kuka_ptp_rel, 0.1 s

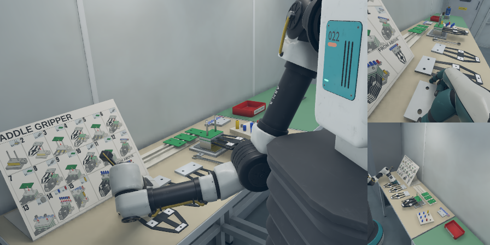R joints 16 3 67 -42 -96 149, 425 -404 862, 32 -38 -87, -76 -65 1, 68, tips 15 -12 123, 15 97 126, 6 44 74, -10 41 66, -22 39 60. Torso joints 463. Base. Camera 358 451 1394, -10 -94 -33, -99 13 -7

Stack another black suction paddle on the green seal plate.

GRIP(59.8)
SET_thumb({thumb_x 0.1, thumb_y 9.0, thumb_z 1.6})
SET_index({index_x 0.2, index_y -4.8, index_z 1.2})
